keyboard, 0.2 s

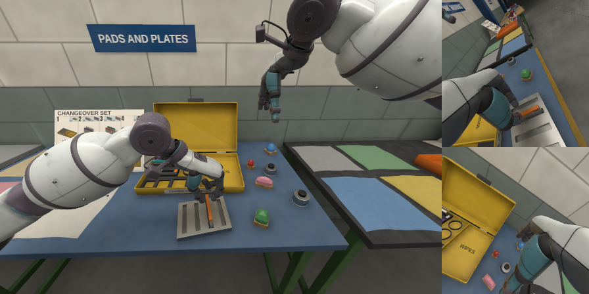R 154 128 481, 0 100 0, 0 0 100, 119, tips 21 -14 152, 30 130 154, 6 130 155. L -40 357 330, 0 100 2, -96 0 -29, 4, tips 21 -40 153, 24 -75 155, 9 -54 93. Base. Camera 1301, 0 48 88, 100 0 0

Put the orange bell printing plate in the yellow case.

L> d1 f13 s1
